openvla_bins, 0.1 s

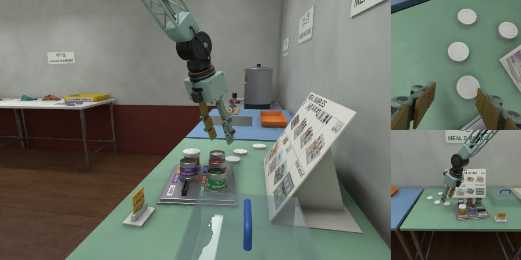R 95 19 967, 29 83 47, 68 16 -72, 76. Base. Camera 1205, -2 -97 -23

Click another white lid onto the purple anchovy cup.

141 128 141 128 128 128 110 128 128 128
